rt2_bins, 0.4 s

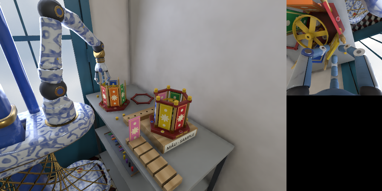R 368 175 163, 1 -6 -100, -60 80 -5, 26, tips 0 -22 147, 18 11 146, -17 11 146. Base. Camera 55 -745 542, 52 72 -46, 81 -58 2

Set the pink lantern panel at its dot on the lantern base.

0 128 126 151 128 128 128 206 128 129 128 128 128 128 127 128 128 128 128 128
